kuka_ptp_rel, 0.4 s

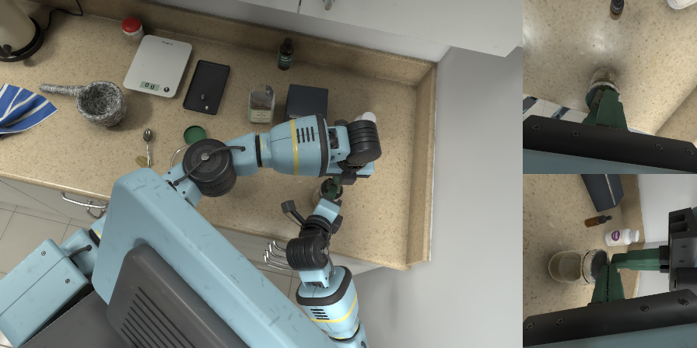R joints 70 12 -56 109 2 -79 139, 586 10 128, 87 24 -42, 41 11 91, 0. L joints 114 -1 -83 42 88 -96 -96, 621 22 131, 0 -2 -100, 65 -76 2, 0. Torso joints 455. Base. Camera 228 -15 962, 30 21 -93, 68 -73 5

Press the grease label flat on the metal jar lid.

R: GRIP(0.0)
L: PTP_REL {A1 -0.19, A2 0.04, A3 -0.03, A4 0.13, A5 -0.10, A6 0.15, A7 0.08}
